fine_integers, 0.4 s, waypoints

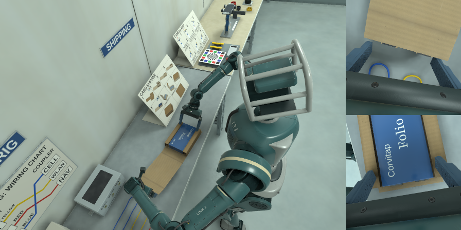R 419 -141 60, 8 57 -82, 99 -14 0, 110. L 488 317 55, 6 -25 -97, -99 9 -8, 109. Base. Camera 64 578 1168, 34 -54 -77, -91 -40 -12
41926,-14119,6048,-20086,-17539,-6388,10975,48788,31693,5502,20110,-22180,3393,10868,0,0,0

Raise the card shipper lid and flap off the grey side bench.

41988,-14165,5157,-20174,-17588,-6354,11000,48107,26284,13614,17420,-19768,5506,10908,2,-1,0
